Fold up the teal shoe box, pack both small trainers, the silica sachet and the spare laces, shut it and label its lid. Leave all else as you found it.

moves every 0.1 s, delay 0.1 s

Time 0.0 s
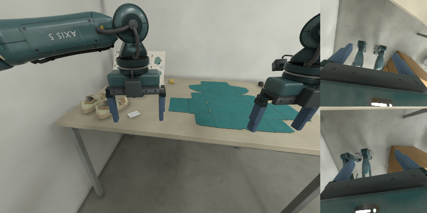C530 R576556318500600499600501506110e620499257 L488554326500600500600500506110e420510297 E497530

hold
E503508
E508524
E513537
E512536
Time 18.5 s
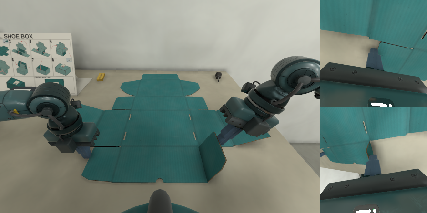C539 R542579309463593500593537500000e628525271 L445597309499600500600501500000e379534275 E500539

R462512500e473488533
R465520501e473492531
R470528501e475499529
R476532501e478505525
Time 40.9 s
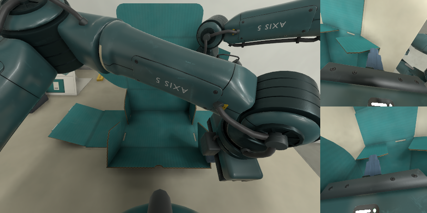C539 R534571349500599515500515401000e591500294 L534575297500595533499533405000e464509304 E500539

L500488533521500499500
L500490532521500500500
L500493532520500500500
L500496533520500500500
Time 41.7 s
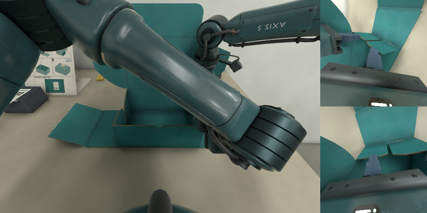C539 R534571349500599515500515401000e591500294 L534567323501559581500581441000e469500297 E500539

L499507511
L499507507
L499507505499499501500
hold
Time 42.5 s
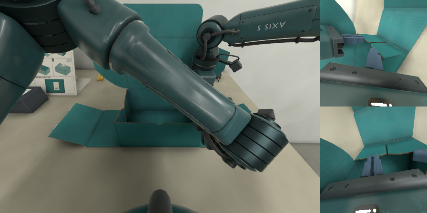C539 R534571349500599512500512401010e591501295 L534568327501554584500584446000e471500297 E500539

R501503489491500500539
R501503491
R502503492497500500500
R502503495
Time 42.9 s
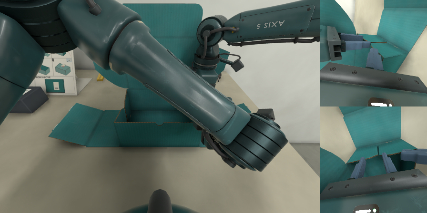C539 R534571343500600502500502400050e592501295 L534568327501554584500584446000e471501297 E500539

R501503496
hold
L499504501
L498495493498499500500
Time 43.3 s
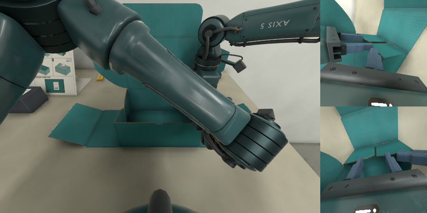C539 R535571341500600501500501400059e593501294 L534568327500554584500584446000e471501297 E500539

L495485484497497498500
L485484482495489493500
L475490487491481487500
L468496492488475483500
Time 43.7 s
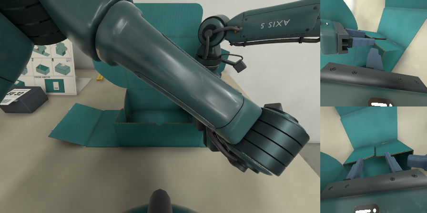C539 R534571341500600501500501400060e593501294 L531563322497557582508582443000e468498296 E500539

L464499493486472481500
L464500494486471481500
L466500494487472482500
L474500495490478485500
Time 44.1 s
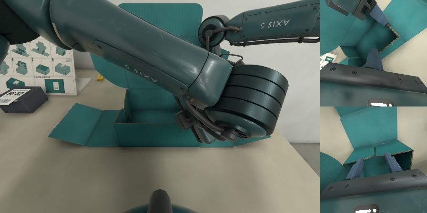C539 R535571341500600500500500400060e593501294 L516562318485574566552562442000e454499300 E500539

L482500496493484489500
L491501498496492495500
L497500500498497499500
hold
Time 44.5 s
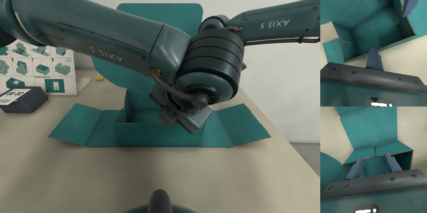C539 R535571341500600500500500400060e593501294 L507562316484583553575545452000e444501302 E500539

hold
L489501504497496498500
R501504501 L476501509493491495500
L459501516489485491500
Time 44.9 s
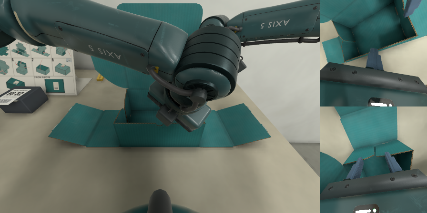C539 R534571341500600500500500400060e592501294 L506562317483585550577543453000e442502303 E500539

L447500521485480489500
L439500523482477488500
L436499524482476487500
L435500523483476487500e443521477
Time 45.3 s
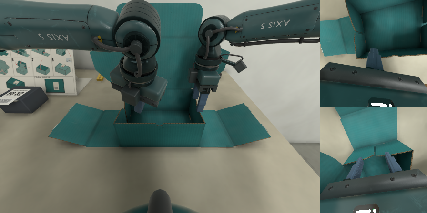C539 R535571341500600500500500400060e593501294 L484562325487595527593521470000e417510301 E500539

L435502522485478488500
L434506518490482489500
L434511514494486490500
L433513511498489491500
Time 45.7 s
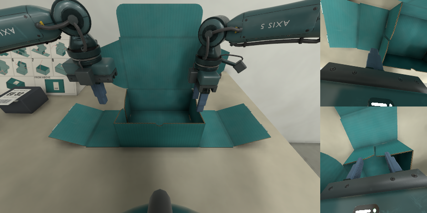C539 R535571341500600500500500400060e593501294 L455563334501600503600499500000e394520290 E500539

L432515510501491493500e467519463
L432515509501491493500e472516462
R500505501 L434516509501491493500
L444519508501493494500
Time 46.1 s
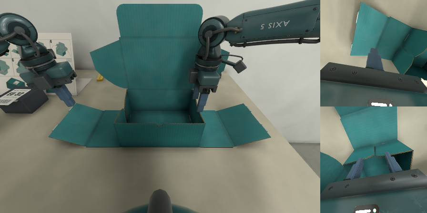C539 R535571341500600501500501400060e593501294 L426570338514599503598486515000e379529274 E500539

L458523506501495496500
L477529504500497498500
L492534502500498499500
L501533501
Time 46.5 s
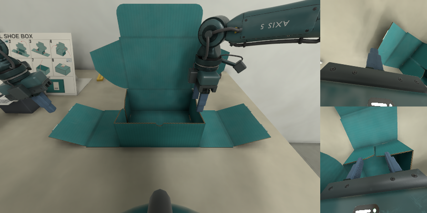C539 R535571341500600501500501400060e593501294 L407580340521598505595479523000e375535266 E500539

L504527501
L503516501
hold
hold
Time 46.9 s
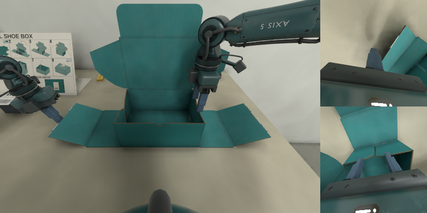C539 R535571341500600501500501400060e593501294 L407591341521598505595478523000e374538266 E500539

L500500500
L500500500500500500540
L502500499500500498540
L504499498501500496540
L506498498502500494540
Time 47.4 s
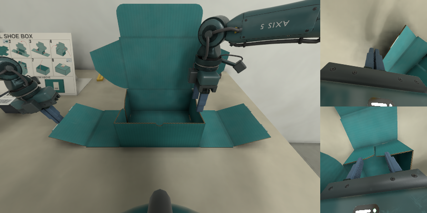C539 R535571341500600501500501400060e593501294 L408591340522597506595477523007e374538265 E500539

L507495498502500491540
L509490498502500488540
L512486498503501487540
L517480499503501488540
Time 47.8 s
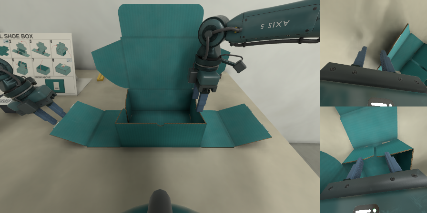C539 R535571341500600501500501400060e593501294 L410589339534593509591465523043e373539262 E500539

L521474499502500489540
L527470498502500491540
L531471498501501494540e502492504
L533473499500503499500e505488512
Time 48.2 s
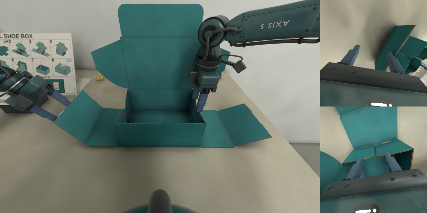C539 R534571341500600501500501400060e593501294 L419578339549586512584449521079e372539260 E500539

L533475500499506503500
L534479501499508508500
L535481502498508511500
L538482502498508514500
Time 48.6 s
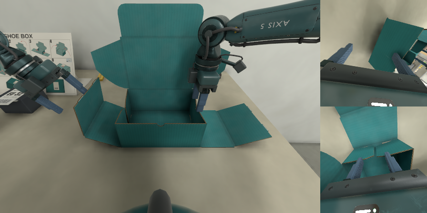C539 R535571341500600501500501400060e593501294 L433567339546588508587453515110e376533268 E500539

L541484503498508516500
R501505501499500500500 L543487503499508517500
L543490503499508517500e540474537
L540495503499505515500e539475530
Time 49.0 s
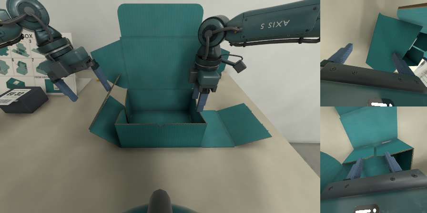C539 R535571341500600500500500400060e593501294 L451559340526597501597474505110e388524285 E500539

L536500501500503513500
L533505501500501511500
L531510500500500508500
L525518501500500505500
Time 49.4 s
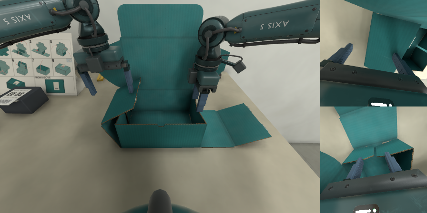C539 R535571341500600500500500400060e593501294 L467559341505600500600495500110e404516296 E500539

L518525501500500503500
L509528501
L501526500
L498516500
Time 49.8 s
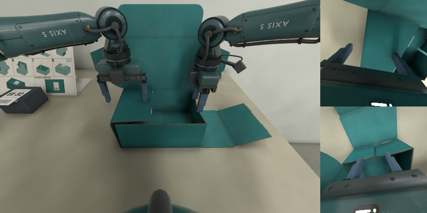C539 R534571341500600500500500400060e593501294 L475568341500600500600500500110e411518301 E500539

L499507500
hold
hold
L505502501500500500460
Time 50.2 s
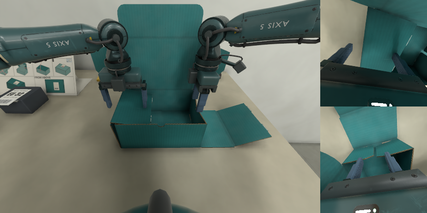C539 R535571341500600500500500400060e593501294 L475572340500600500600500500110e410520302 E500539

L509503501500499500460
L509505501500499500460
L506507501500500500460
L502511501500500500460
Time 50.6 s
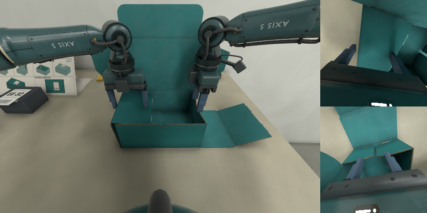C539 R534571341500600500500500400060e593501294 L477573341500600500600500501088e412520303 E500539

L498515501500500501460
L495518501499500501460e496504499
L494518500499500500460
L494517500500500499490
